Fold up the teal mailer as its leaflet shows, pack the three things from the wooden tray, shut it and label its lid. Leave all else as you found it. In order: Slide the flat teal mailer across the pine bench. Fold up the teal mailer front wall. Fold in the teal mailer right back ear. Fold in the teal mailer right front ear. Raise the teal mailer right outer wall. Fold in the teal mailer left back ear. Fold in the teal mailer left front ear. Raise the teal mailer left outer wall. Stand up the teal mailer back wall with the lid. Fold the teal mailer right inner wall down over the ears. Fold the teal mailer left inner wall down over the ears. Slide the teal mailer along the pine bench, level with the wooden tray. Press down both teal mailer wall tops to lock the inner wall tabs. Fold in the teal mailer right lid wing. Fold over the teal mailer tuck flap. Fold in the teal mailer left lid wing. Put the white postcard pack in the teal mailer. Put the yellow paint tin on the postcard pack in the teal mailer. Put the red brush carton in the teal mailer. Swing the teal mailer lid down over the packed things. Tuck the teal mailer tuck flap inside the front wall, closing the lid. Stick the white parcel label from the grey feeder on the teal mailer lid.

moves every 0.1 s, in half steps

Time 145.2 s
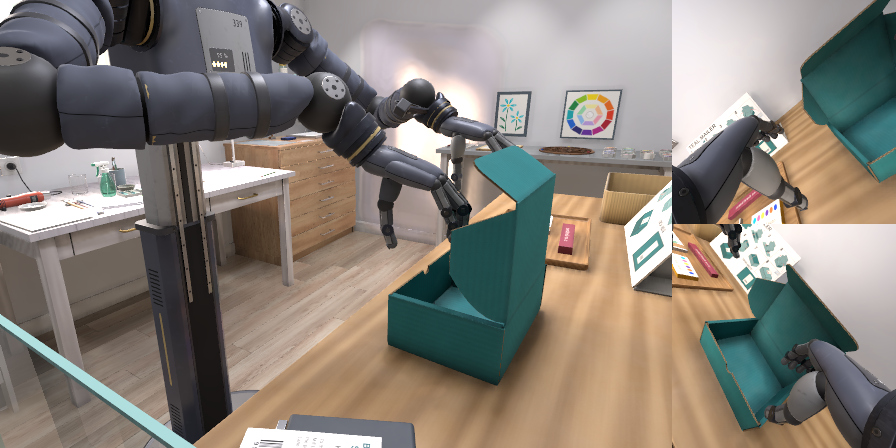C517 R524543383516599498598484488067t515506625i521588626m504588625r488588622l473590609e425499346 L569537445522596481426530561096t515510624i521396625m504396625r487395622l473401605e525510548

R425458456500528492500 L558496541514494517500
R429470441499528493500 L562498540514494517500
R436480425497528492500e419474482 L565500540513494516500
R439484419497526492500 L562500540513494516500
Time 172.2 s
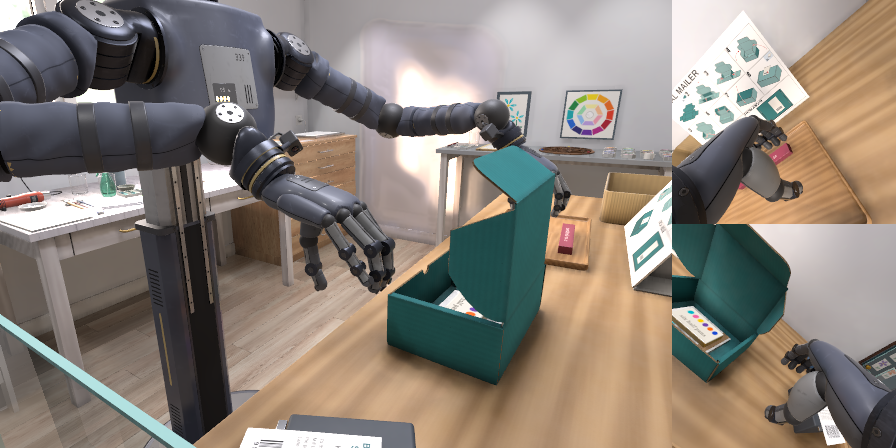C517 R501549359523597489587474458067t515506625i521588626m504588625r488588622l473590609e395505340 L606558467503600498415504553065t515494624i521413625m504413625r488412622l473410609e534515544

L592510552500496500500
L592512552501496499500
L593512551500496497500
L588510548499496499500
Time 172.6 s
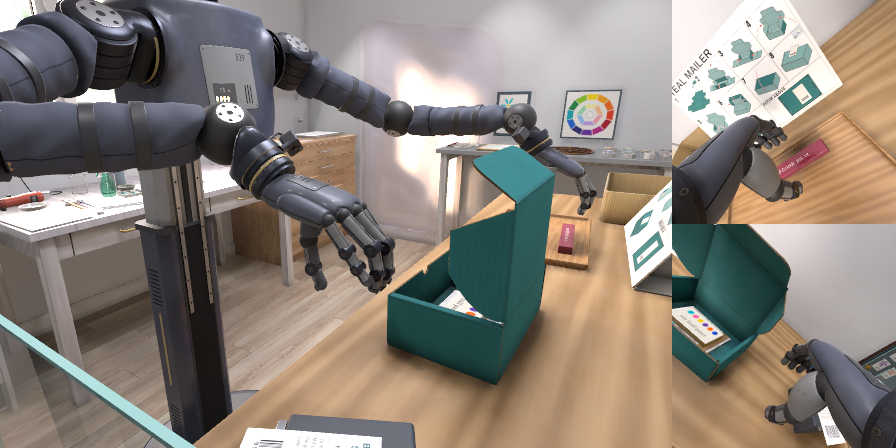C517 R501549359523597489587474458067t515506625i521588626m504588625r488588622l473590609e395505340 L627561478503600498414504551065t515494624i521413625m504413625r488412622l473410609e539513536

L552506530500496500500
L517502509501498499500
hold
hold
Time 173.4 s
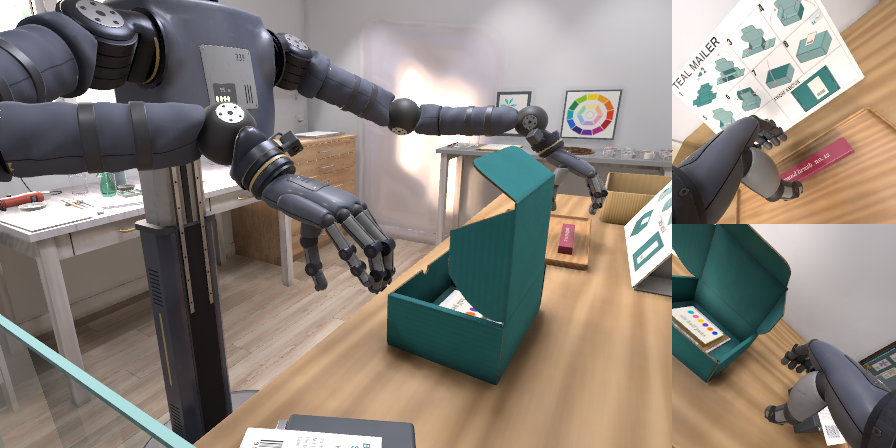C517 R501549359523597489587474458067t515506625i521588626m504588625r488588622l473590609e395505340 L634563482504600498413504550062t515492624i521414626m504415625r488414622l473412610e541512531

L499566499t500493500i500503500m500502500r500506500l500505500
L499562499i500505500m500505500r500504500l499503500
L500550500i500505500m500505500r499505500l500505500
L500542500t500496500i500505500m500505500l500504500
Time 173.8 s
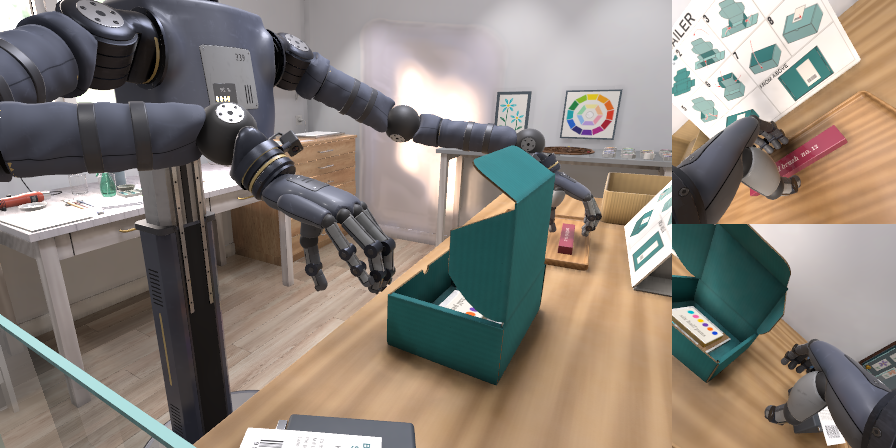C517 R501549359523597489587474458067t515506625i521588626m504588625r488588622l473590609e395505340 L634576482503600498413504550050t515486624i521421626m504421626r488421622l473419609e540516527

L499528499t500496500i500504500m500504500l500503500
Lt500495499m500502499
L500502500t500498500m500502500
Lt500495500i500503500m500502500
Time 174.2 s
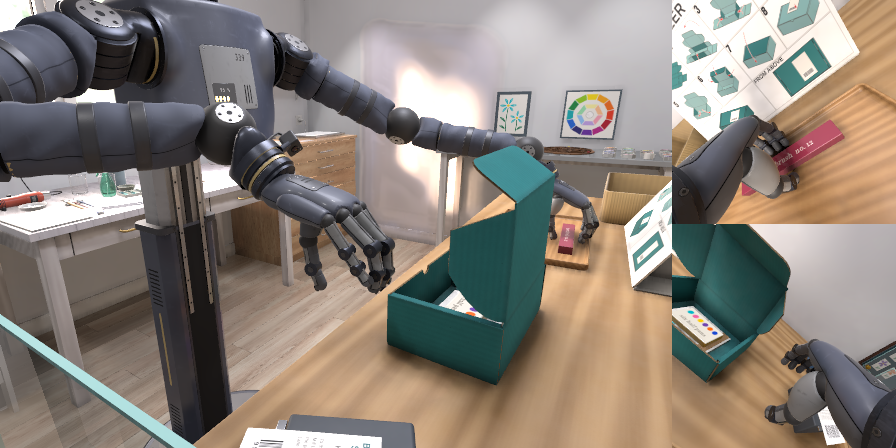C517 R501549359523597489587474458067t515506625i521588626m504588625r488588622l473590609e395505340 L634579482503600498413504550043t515482624i521424626m504424625r487423622l473422609e539517525

Lt500500501i500500499m500501500
Lt500496500i500506500m500505500r500506500l500504500
Lt500495500
Lt500494499i500504500m500505500r500506500l500504500
Lt500495500i500505500m500505500r500506500l500504500
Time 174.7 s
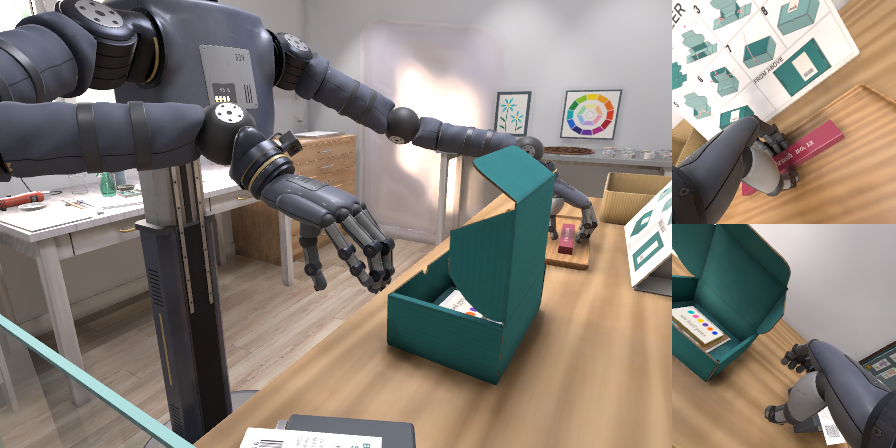C517 R501549359523597489587474458067t515506625i521588626m504588625r488588622l473590609e395505340 L633579482503600498413504550034t515479625i521430625m504429625r487429622l473426609e539517525

Lt500495500i500505500m500505500r500506500l500505500
L500502500i500505500m500505500r500506499l500505500
Lt500495500i500506500m500505500r500506499l500505500
Lt500499500i500506500m500505500r500506500l500505500
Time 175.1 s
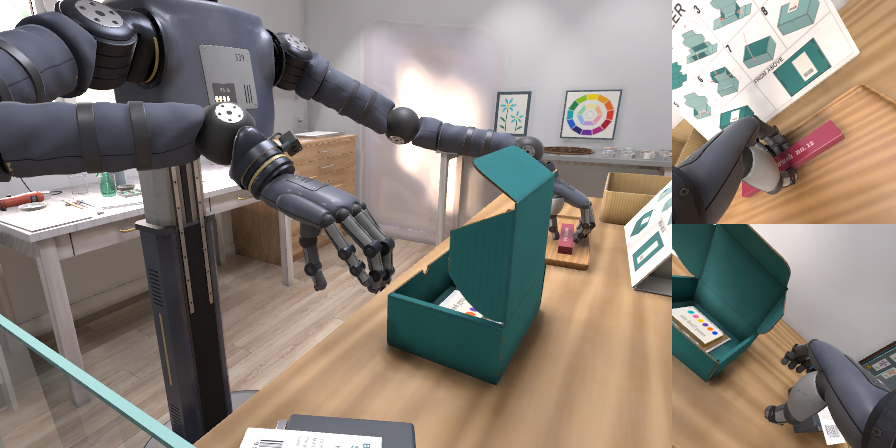C517 R501549359523597489587474458067t515506625i521588626m504588625r488588622l473590609e395505340 L633579482503600498413504550026t515476625i521435626m504435625r487436622l473432609e539517525

Lt500498500i500501500m499500500r501500500l500506500
Lt501491498i500503499m500500499r501501500l500506500
Lt501484496i499505498m500501499r501502499
Lt501481495i499508497m500504498
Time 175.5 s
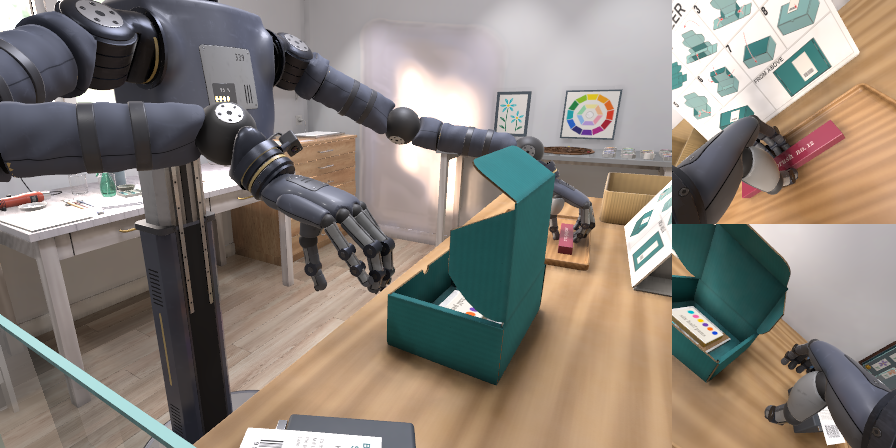C517 R501549359523597489587474458067t515506625i521588626m504588625r488588622l473590609e395505340 L633579482503600498413504550024t515475625i521436626m504436625r488436622l473439609e539517525

L500492500
L500476500i500510497m500505499l500501500e503488517
L501450501r500503499
L501424501
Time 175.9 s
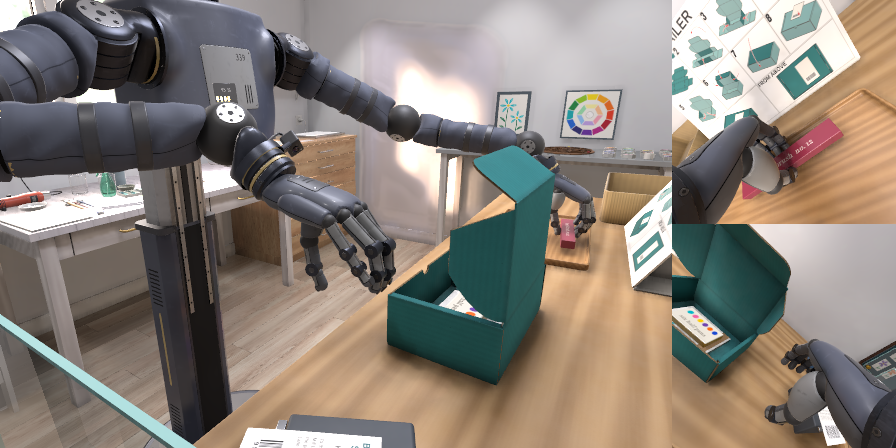C517 R501549358523597489587474458067t515506625i521588626m504588625r488588622l473590609e395505340 L634574482504600498413504550023t515474624i521436625m504436625r488437622l473440609e540515528

L497410500
L494406497
L477422489500502500500
L449452477500504500500
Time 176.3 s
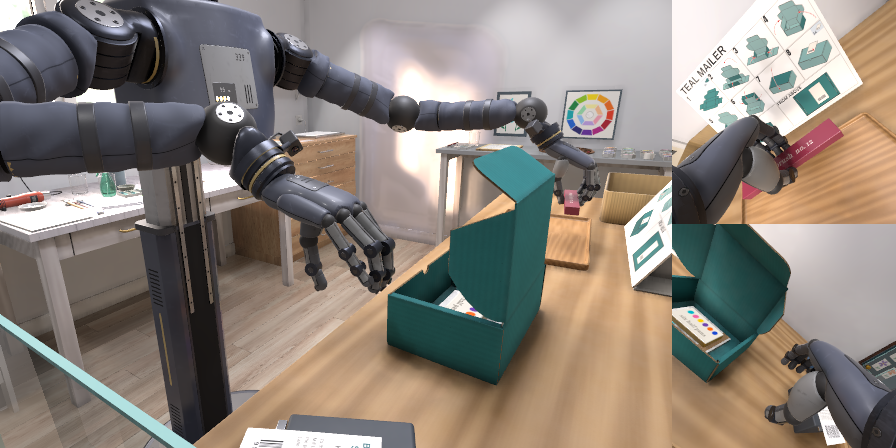C517 R501549359523597489587474458067t515506625i521588626m504588625r488588622l473590609e395505340 L632555481504600498414504550023t515474624i521436625m504436625r487437622l473440609e540510535

L424480469
L410492463499506501500
L405498459e480500542
L404500457501506501500
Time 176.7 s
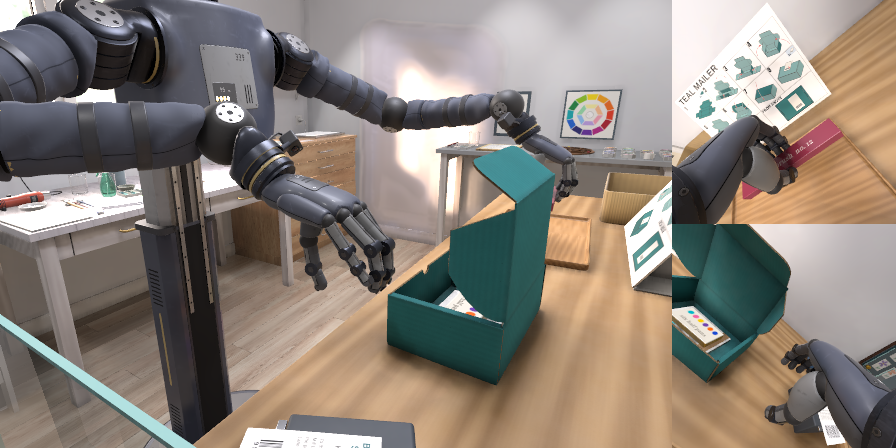C517 R501549359523597489587474458067t515506625i521588626m504588625r488588622l473590609e395504340 L613552473504600498415505553023t515474624i521436625m504437625r487437622l473440609e536511545

L404502457501508501500
L404502457
L405500459499506501500
L407500457499506501500
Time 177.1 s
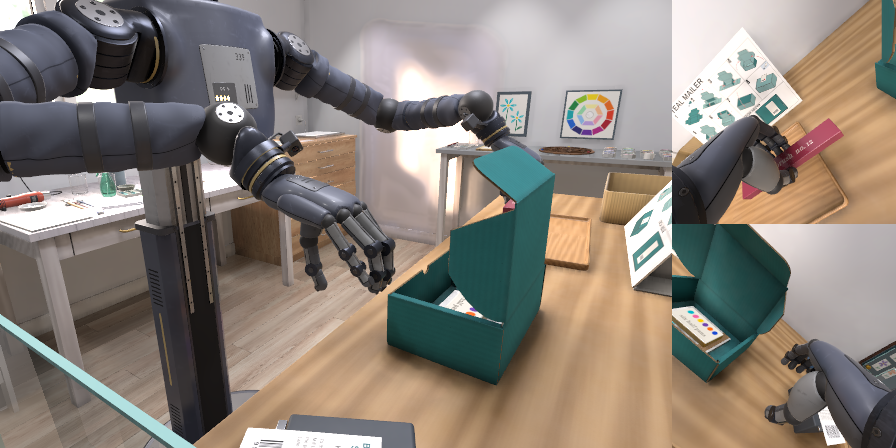C517 R501549359523597489587474458067t515506625i521588626m504588625r488588622l473590609e395504340 L592553464504600498418504557023t515474624i521436625m504437625r487437622l473440609e532512550

L411500450501506501500
L418502438
L425502428
L429502424
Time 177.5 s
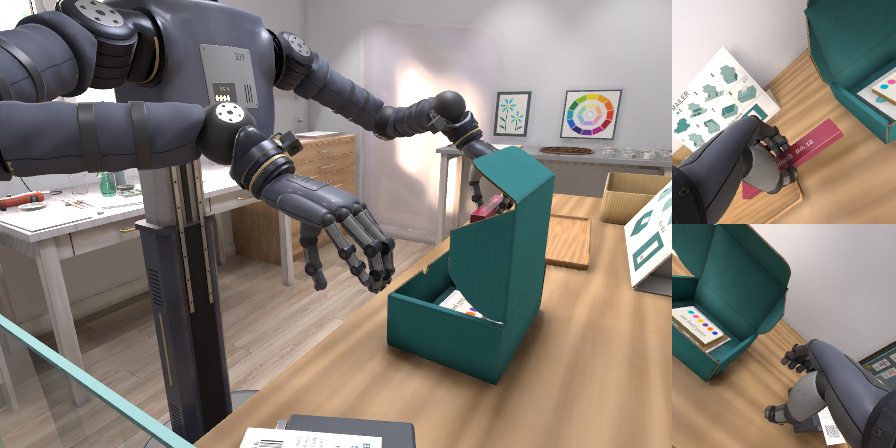C517 R501549359523597489587474458067t515506625i521588626m504588625r488588622l473590609e395504340 L574553451504600498419504559023t515474624i521436625m504437625r487437622l473440609e532518544

L431502422
L431502422e509532429
L448500439e506520443
L475500472t499483496
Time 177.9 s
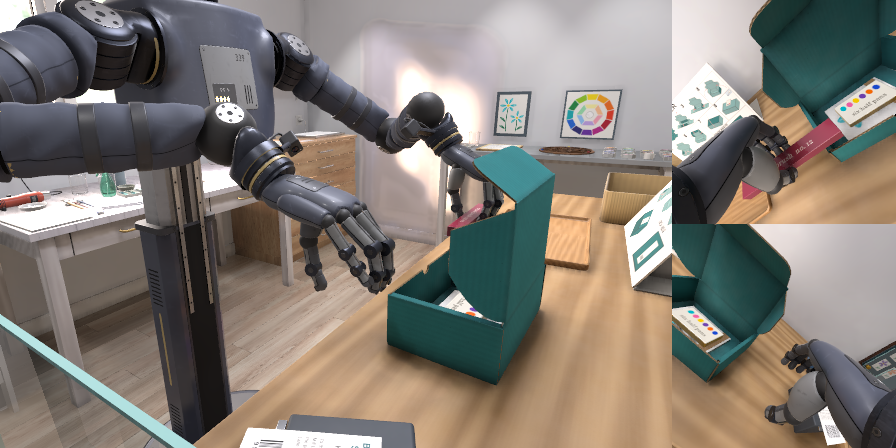C517 R501549358523597489587474458067t515506625i521588626m504588625r488588622l473590609e395505340 L560553435503600498419504559023t515474624i521436625m504437625r487437622l473440609e534524530

L494500494
hold
hold
hold
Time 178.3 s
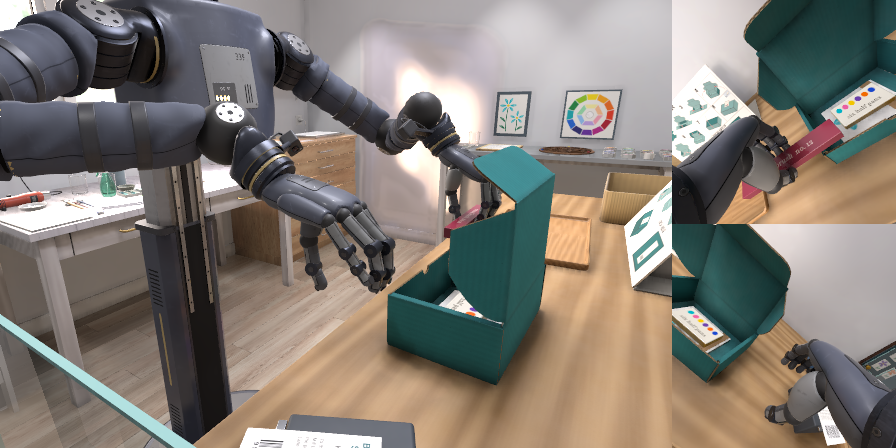C517 R501549359523597489587474458067t515506625i521588626m504588625r488588622l473590609e395504340 L559553435503600498419504559023t515474625i521437625m504436625r487437622l473440609e534525529

L480500466
L462500433
L452500418
L455500418
